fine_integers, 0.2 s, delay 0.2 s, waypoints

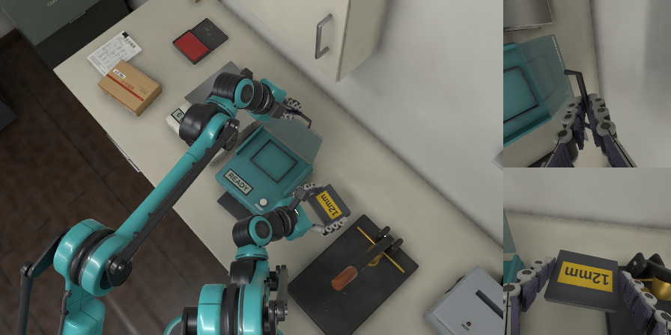R 478 -331 131, 46 -66 -60, -82 -57 0, 89. L 692 -244 214, 28 -48 -83, 64 -54 54, 7. Camera 105 -255 1281, 37 9 -92, 6 -100 -8
47830,-33149,13134,22025,-11530,11081,8874,69175,-24425,21409,23408,10104,933,655

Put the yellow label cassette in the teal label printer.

48779,-32117,13624,21991,-11569,11103,8096,69198,-24510,21473,23320,10012,911,420
